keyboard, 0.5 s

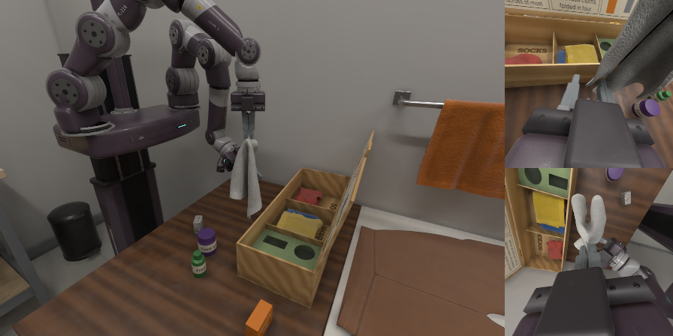R -11 201 698, 0 100 0, -100 0 6, 6. L 3 368 731, 63 51 -59, -68 -1 -73, 35. Base. Camera 532, 0 41 91, 100 1 0

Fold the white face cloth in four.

R> x2
